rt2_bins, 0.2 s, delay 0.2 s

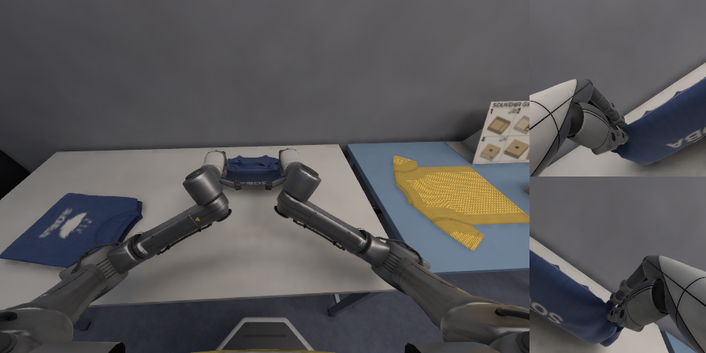R 642 -67 159, 45 3 -89, 89 6 45, 0, tips 17 41 135, 26 55 136, 6 59 137, -11 52 132. L 632 156 159, 45 3 -89, -89 -6 -45, 0, tips 17 -43 134, 25 -58 136, 7 -59 136, -12 -52 132. Base. Head 0 46. Camera 136 1 645, 69 0 -72, 0 -100 0

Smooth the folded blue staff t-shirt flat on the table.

0 141 129 147 129 122 128 255 128 128 128 128 128 128 128 128 128 128 128 128 141 128 147 128 122 128 255 128 127 128 128 128 128 128 128 128 128 128 128 128 128 128 128 128
